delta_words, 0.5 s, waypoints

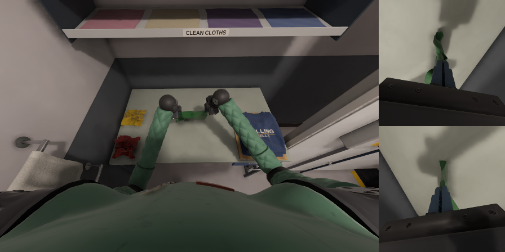R 117 673 541, -22 91 34, 17 38 -91, 3. L -81 672 515, 14 91 40, -5 -39 92, 3. Base. Head 0 58. Camera 1664, 0 85 52, 100 0 0

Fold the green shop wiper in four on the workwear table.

R right 6 up 54 near 34 tipaway 7 cw 8 tipleft 1 open 3 L right 1 up 54 near 14 tipaway 6 cw 2 tipleft 1 close 3 B500500500 E500499
